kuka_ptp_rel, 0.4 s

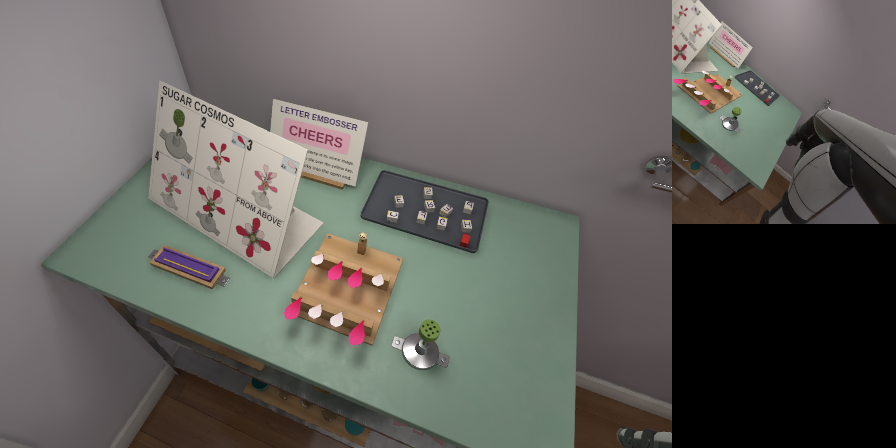R joints 58 -2 91 7 86 -88, 424 -347 1202, 0 0 -100, 100 0 0, 97, tips 21 -16 175, 22 143 178, 9 62 108, -14 57 95, -31 55 87. Torso joints 470. Base. Camera 346 -84 1634, 60 17 -78, 27 -96 0

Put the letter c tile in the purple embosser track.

PTP_REL {A1 -0.03, A2 0.03, A3 0.01, A4 0.02, A5 -0.08, A6 0.02}
GRIP(97.0)
SET_ring({ring_x 0.0, ring_y 0.1, ring_z -1.8})
SET_little({little_x 0.4, little_y 0.3, little_z -1.8})
SET_base({forward 26.4, left 20.0, turn_left -0.95})
